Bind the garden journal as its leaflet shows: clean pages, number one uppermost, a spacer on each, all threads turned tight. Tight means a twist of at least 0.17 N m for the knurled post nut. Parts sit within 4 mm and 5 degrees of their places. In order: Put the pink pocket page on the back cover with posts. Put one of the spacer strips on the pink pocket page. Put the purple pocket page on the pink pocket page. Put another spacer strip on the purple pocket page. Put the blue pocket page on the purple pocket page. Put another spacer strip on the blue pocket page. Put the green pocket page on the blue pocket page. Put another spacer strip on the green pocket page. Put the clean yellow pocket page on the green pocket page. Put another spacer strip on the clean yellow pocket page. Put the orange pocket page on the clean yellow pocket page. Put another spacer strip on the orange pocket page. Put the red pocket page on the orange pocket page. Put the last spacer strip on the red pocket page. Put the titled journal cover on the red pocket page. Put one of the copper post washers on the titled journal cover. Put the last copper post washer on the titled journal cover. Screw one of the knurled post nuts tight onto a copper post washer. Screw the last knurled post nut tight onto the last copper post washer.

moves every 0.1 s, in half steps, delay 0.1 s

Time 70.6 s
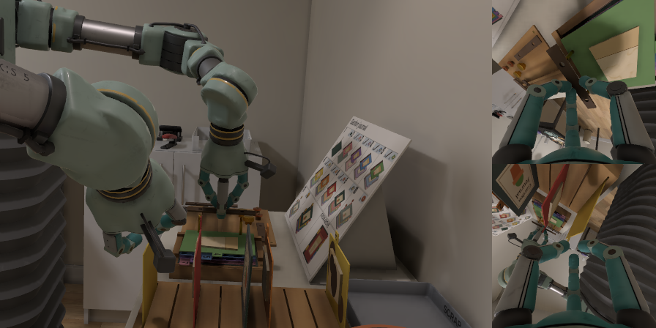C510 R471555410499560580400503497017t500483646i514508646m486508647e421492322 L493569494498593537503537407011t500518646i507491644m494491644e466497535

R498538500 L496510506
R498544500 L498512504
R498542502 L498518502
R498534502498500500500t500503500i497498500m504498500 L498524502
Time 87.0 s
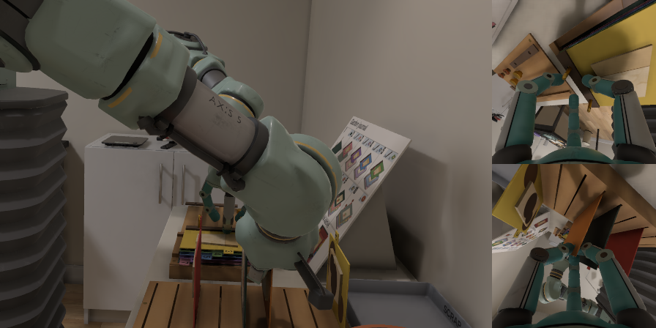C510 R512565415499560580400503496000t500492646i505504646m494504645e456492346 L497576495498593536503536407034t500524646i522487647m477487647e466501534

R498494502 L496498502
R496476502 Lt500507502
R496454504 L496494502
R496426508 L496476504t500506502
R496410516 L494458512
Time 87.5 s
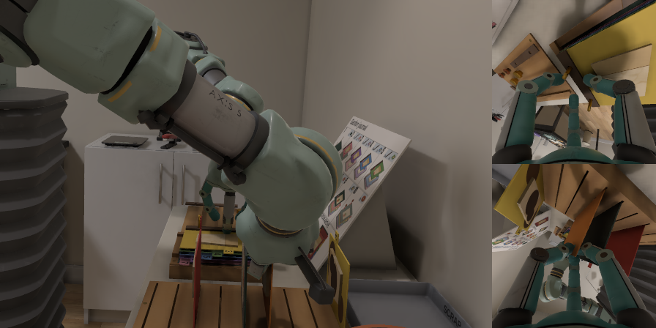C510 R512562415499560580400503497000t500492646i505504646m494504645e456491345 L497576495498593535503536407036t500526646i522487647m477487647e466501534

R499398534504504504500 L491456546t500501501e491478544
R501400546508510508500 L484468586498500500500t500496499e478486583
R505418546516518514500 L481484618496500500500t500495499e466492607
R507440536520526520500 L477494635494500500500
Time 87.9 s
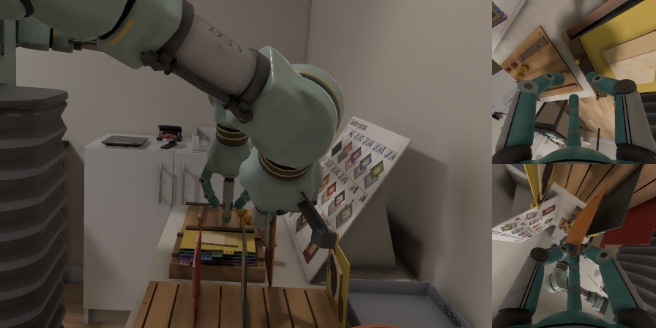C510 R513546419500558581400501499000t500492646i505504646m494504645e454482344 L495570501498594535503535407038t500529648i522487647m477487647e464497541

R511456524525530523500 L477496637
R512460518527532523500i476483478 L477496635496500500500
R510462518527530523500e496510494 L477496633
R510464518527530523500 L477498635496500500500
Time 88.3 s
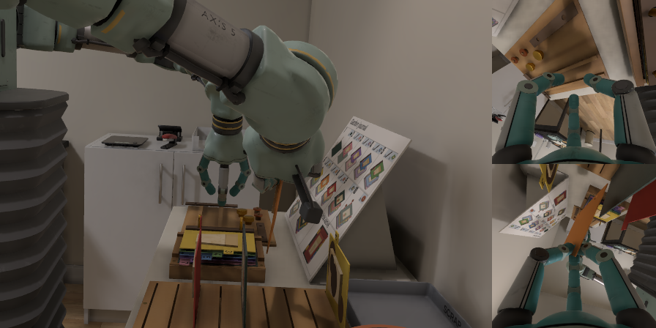C510 R515537424507548588402488514000t500492646i505504646m494504645e452482342 L492569524498595533502533405036t500526647i522487647m477487647e456495562

R506464522525530523500 L477498637496500498500
R503470524525532523500 L475498639e424500586
R493478530525532523500 L475498637496500500500
R483490534527532523500 L477498635496500500500
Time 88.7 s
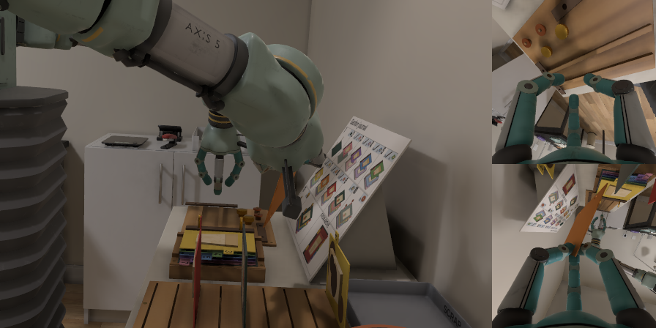C510 R517531428517536592409471529000t500492646i505504646m494504645e450484340 L489569547499595530503530405036t500526647i522487647m477487647e443493579

R471502543527532523500 L479508627494500500500
R459514549527530523500 L481520612
R451526553525530523500 L484532578496500500500
R445532553524528521500 L491536542496500498500
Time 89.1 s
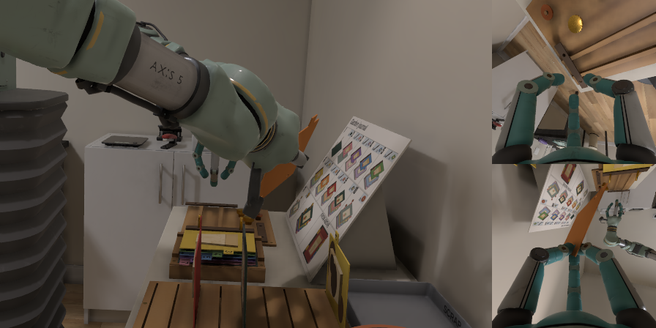C510 R514531435531525592421453539000t500492646i505504646m494504645e446490337 L485571570498596527502527404036t500526647i522487647m477487647e429494591

R447532551520526520500 L496530516496500498500
R449530545518522518500 L498520504
R453528541516520516500 L498508500
R451530543518522516500t499522486i476482478 L496504500
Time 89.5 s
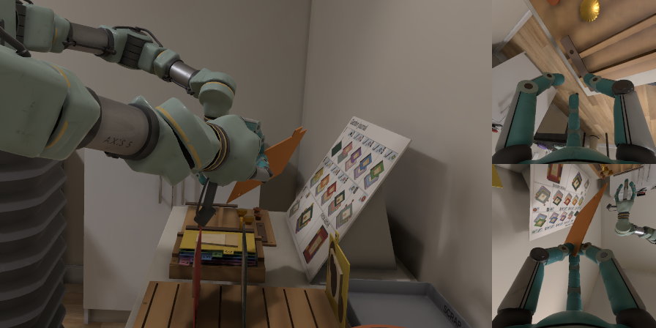C510 R506536444542518589434439544000t500492646i505504646m494504645e442508336 L485577575499597525503525403036t500526647i522487647m477487647e426497593

R449532547520524518500
R445532551522526519500
R443536553522530521500
R443538553524532521500
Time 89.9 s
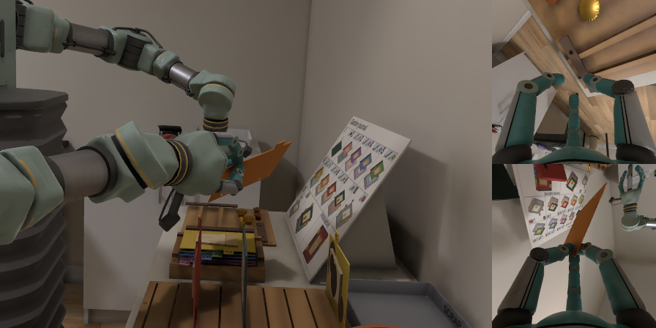C510 R497542452552513584447427544000t500492646i505503646m494504645e433533341 L484577575499597525503525403036t500526647i522487647m477487647e426497593

R449542549527532523500
R455542541527532523500
R463544533527532523500
R469544525525532523500
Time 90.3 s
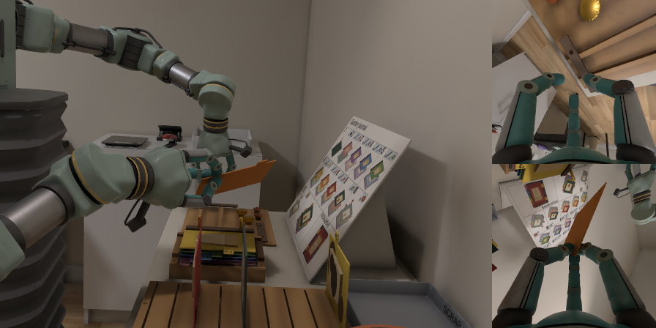C510 R489549461565510575466415540000t500492646i505503646m494504645e418559356 L484578575499597525503525403036t500526647i522487647m477487647e426497593

R476546519525532523500
R482546512525532523500
R486546510525532523500
R488542508522530521500
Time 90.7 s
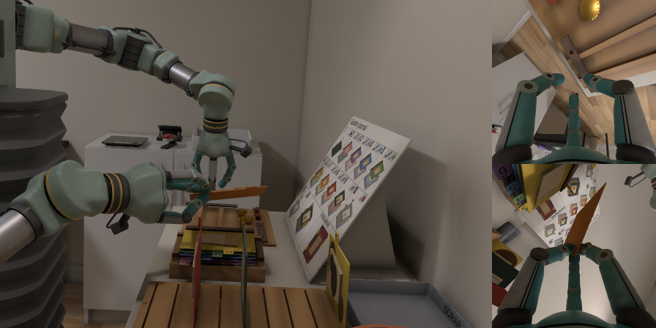C510 R485557465577509563486406531000t500492646i505503646m494504645e400574374 L484578576499597525503525403036t500526647i522487647m477487647e426497592

R490532506518522516500
R492522504512516512500
R494510500508510506500t499522486i477481478
R496506498
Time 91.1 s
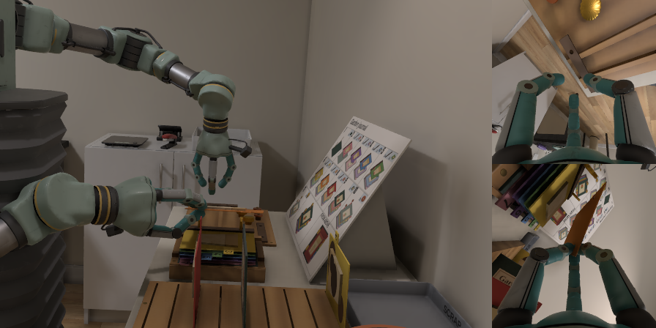C510 R484564466584511553500402521000t500492646i505503646m494504645e386579388 L484578576499597525503525403036t500526647i522487647m477487647e426497592

hold
hold
hold
hold
L498496498
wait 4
R500498496 L498496496
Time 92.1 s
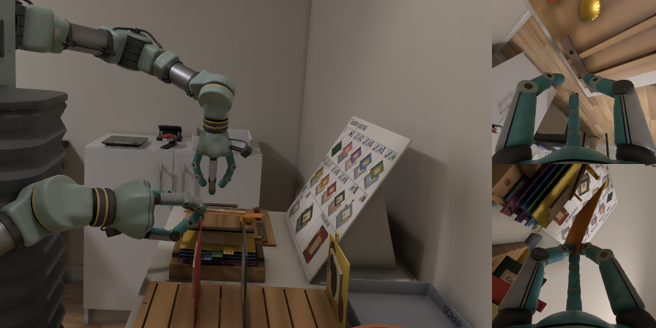C510 R484565466585512551502402520000t500492646i505503646m495504645e384579391 L484577576499597525503525403036t500526647i522487647m477487647e426497592

L500496494
hold
hold
L498496498
hold
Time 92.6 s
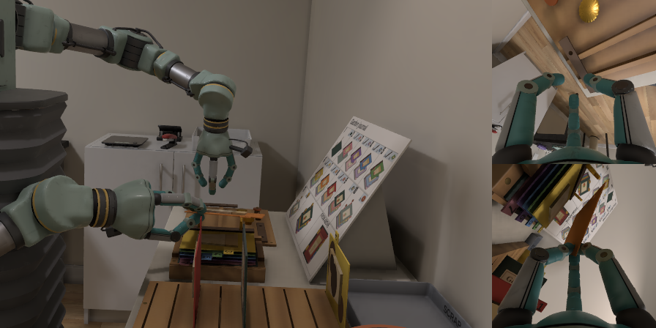C510 R484565466585512551502402520000t500492646i505503646m495504645e384579390 L485577575499597525503525403036t500526647i522487647m477487647e427497592

hold
R496498500502498500500 L498506498
R496502504502492500500 L498522498
R494504508504488500500 L498536498498500500500
R494506510504484500500 L498544498
R492508510504484500500 L498540498
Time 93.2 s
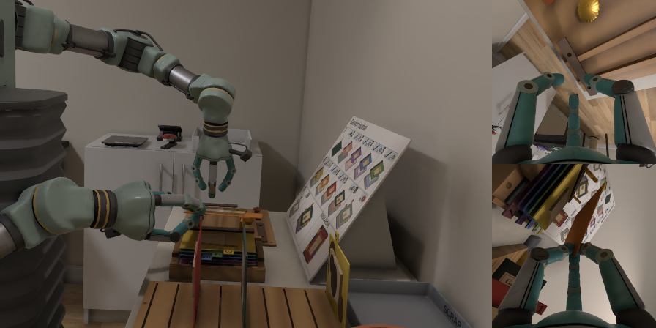C510 R483565466584511554501402519000t500492646i505503646m495504645e385579388 L485581575499597525503525403036t500526647i522487647m477487647e427499592

R494510508502488500500 L498534498t500499500i499500500m501501500
R494512504502492500500t499522486i477480478 L498520498t500494500i495503500m508505500
R496512502t499522486 Lm509505500
R498512500500498498500t499522486 L498500498t500494500i495503500m505503500
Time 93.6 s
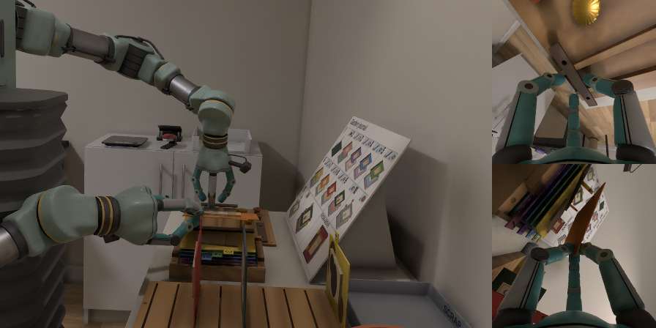C510 R483567468579511560500402517000t500492646i505503646m495504645e388578384 L485588575499597524503524403032t500524647i521488647m479488647e427503591

R498514498t499522486 Lt500494500i495503500m504502500
R498516500494500500500t499522486 Lt500498499i498501499m502502499
R498520500490500500500t499521487i477482479m524485480 Lt500490495i488507493m513508493
R498516500490500500500t499511495i489490492m513492492 Lt500484491i480512487m521513486
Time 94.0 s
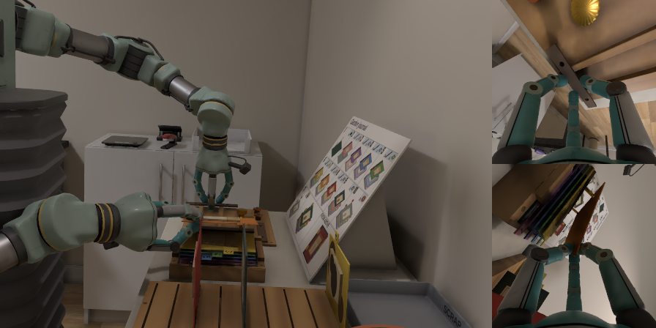C510 R482570469579511561499402518000t500492646i505503646m495504645e388578383 L485588575499597524503524403022t500519648i517490647m484490647e427503591

Rt500499500i500500501m501500500 Lt500484492
R500502498t500499500i501501500m499501500 Li487511491m514512490
Rt500498499i502501499m498501499 Li491511493
Rt500497499i503501499m497501499 Lm510512492
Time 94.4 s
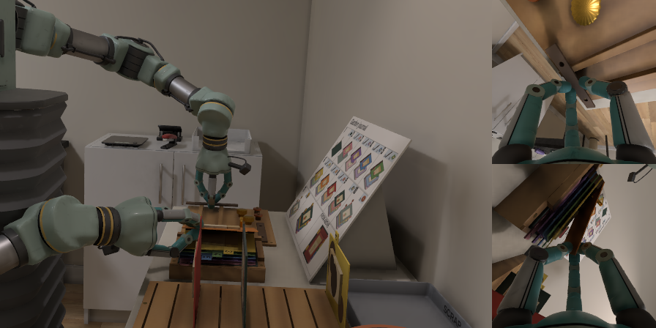C510 R482573469579513560499403523002t500489647i507504647m493505646e388578383 L485588575499597524503524403011t500517646i507490643m495490643e427503591

Rt500494500i507503500m495503500
Rt500494500i506503500m495503501 Lt500486494i492510494
Rt500497500m495502501 Lt500487494m509512493
hold
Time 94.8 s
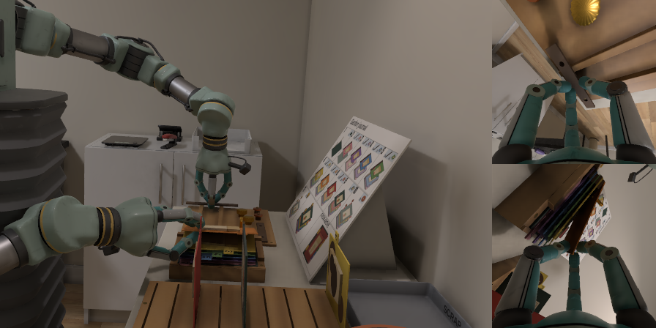C510 R482573469579513560499403523013t500483647i512507646m489507646e388578383 L485588575499597524503524403011t500517646i507490643m495490643e427503591

Ri501501500 Li493510494m508511493
Lt500488495i494509495m507511494
Lm506510494
R492500492498498500500 L498486498t500489495i495509495
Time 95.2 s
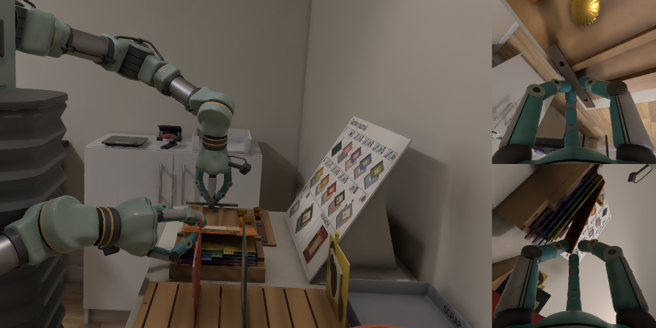C510 R482573469579513560499403523017t500482646i514508646m486508646e388578383 L485588575499597524503524403011t500517646i507490643m495490644e427503591

R484502484496496504500 L498470496i495508496
R477508477494494506500 L498446494t500490495i496508496m505509495
R473510473494494506500 L498426490
R467508469494492506500 L500414482
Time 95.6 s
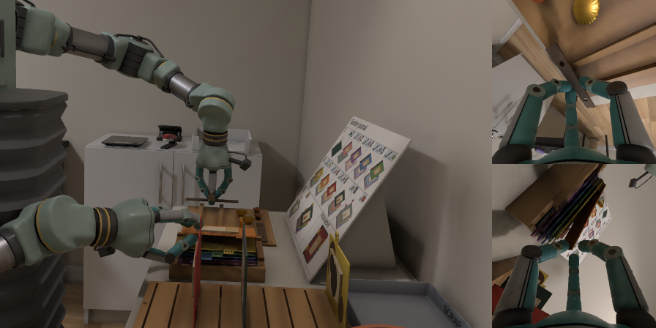C510 R481573467577516561501403524017t500482646i514508646m486508646e388577380 L484584575499597524503524403011t500518646i507490643m495490644e427501591

R457504467494492508500 L501412470
R459484467492490506500t500501500 L503424452502500500500
R469458473492488500500 L506444432504500500500t500489495i495508495m506510494
R481448476488482488500 L508468418
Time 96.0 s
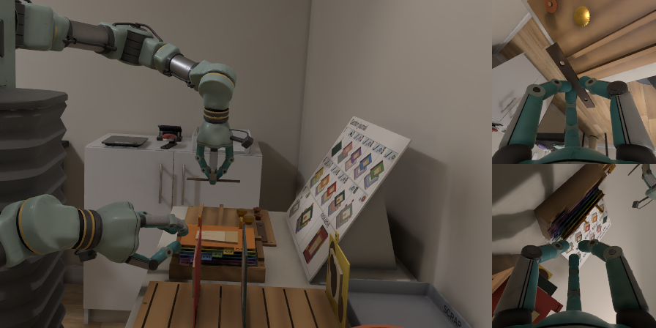C510 R474574462574522564504404528017t500483646i514508646m486508646e387573370 L485570571499597524503524403011t500518646i507491643m495490644e427493592

R490460478484476480500 L508484408506500502500
R491476476479470474500 L510494406
R491484474479468472500 L508496404506500500500
R491486474479468472500 L508498404t500488495i494509495
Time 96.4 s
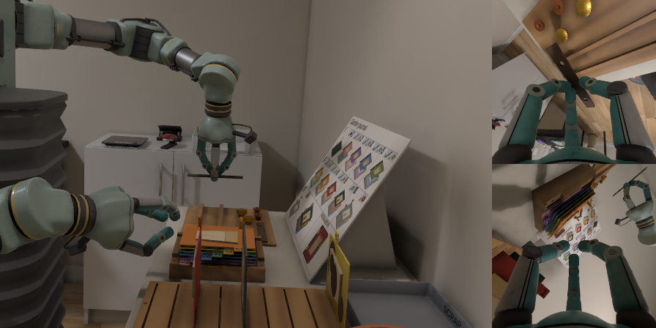C510 R472568459567522571491407537017t500483646i514508646m486508646e395566358 L487566556499596527502527404011t500518646i507490643m495491644e436491585

R491486474479468472500 L508498404504500500500
R491486476477468473500 L508498404504500500500
R491486476477466473500 L508498406504500500500
R493486476477466473500 L508498406504500500500e554514427
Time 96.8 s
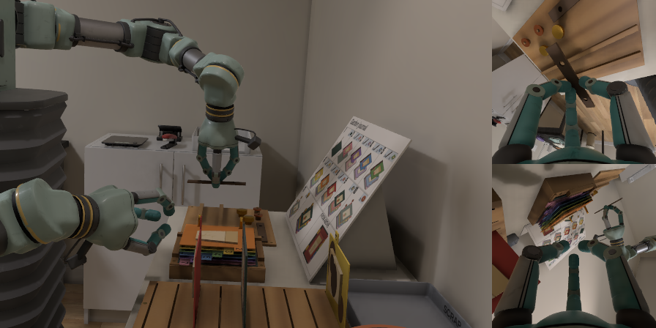C510 R470566455556521580468416544017t500483646i514508646m486508646e405553345 L488566539499595530503530405011t500518646i507491643m495491644e446492575

R495484472479466472500 L510498406504500500500
R499482470479468472500 L510496406504500500500
R503484466479468472500 L508498406504500500500
R509484462477468473500 L506498410504500500500t500489495i495508496
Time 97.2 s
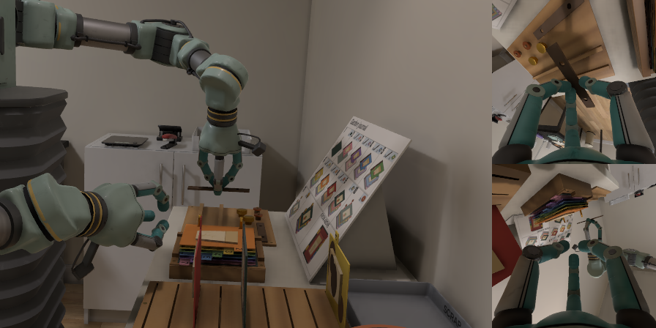C510 R469563450543524587446429546017t500483646i514508646m486508646e416537336 L490566523499595532503532405011t500518646i507491643m495491644e455493563

R513482460479468474500 L508498412504500500500
R517482458479470474500 L508498416504500500500
R517482458479470476500 L508496416504500500500
R519482458479470474500 L506500422
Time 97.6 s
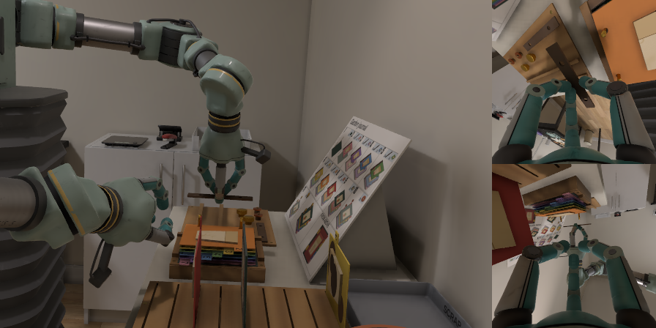C510 R471561444530529591428445542017t500483646i514508646m486508646e426519330 L492566507498594535503535406011t500518646i507491643m495491644e462494548

R519480456477470475500e538406495 L505508438502500500500
R519480454477468473500e530416499 L501516456502500500500
R519480454477468473500 L499516476
R519480454477468473500 L498508488
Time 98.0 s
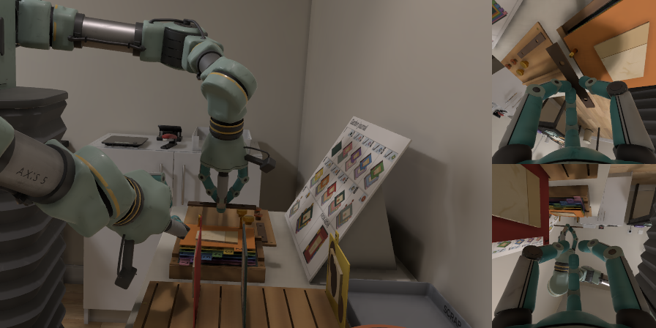C510 R474558435519537591414462534017t500483646i514508646m486508646e432502329 L493568495498593537502537407011t500518646i507491643m495491644e466495536

R521480456477468473500
R521480456477468473500
R521478456477466473500e508462504 L498498502
R527476451477468473500e506470504
